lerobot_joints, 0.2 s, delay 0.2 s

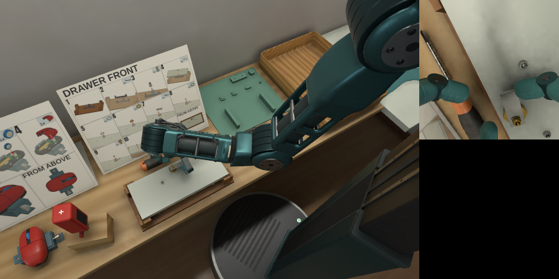R joints -29 8 87 -39 -105 -80, 398 99 61, 0 0 -100, -20 98 0, 49, tips 0 -31 136, 32 18 138, -27 16 137. Torso joints 760. Base. Camera 103 384 831, 28 -45 -85, -82 -57 3
{"j1.pos": -28.8, "j2.pos": 8.5, "j3.pos": 86.9, "j4.pos": -39.4, "j5.pos": -105.4, "j6.pos": -80.3, "grip.pos": 33, "thumb_x.pos": 0.0, "thumb_y.pos": -31.0, "thumb_z.pos": 136.4, "index_x.pos": 31.8, "index_y.pos": 18.3, "index_z.pos": 137.8, "middle_x.pos": -27.1, "middle_y.pos": 15.7, "middle_z.pos": 136.7, "t1.pos": 759.9, "forward.pos": 0.0, "left.pos": 0.0, "turn_left.pos": 0.0}

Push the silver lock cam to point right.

{"j1.pos": -28.2, "j2.pos": 8.9, "j3.pos": 86.3, "j4.pos": -39.5, "j5.pos": -104.7, "j6.pos": -80.6, "grip.pos": 23, "thumb_x.pos": 0.0, "thumb_y.pos": -31.1, "thumb_z.pos": 136.4, "index_x.pos": 19.4, "index_y.pos": 11.1, "index_z.pos": 133.2, "middle_x.pos": -27.3, "middle_y.pos": 15.8, "middle_z.pos": 135.9, "t1.pos": 759.8, "forward.pos": 0.1, "left.pos": 0.0, "turn_left.pos": 0.0}
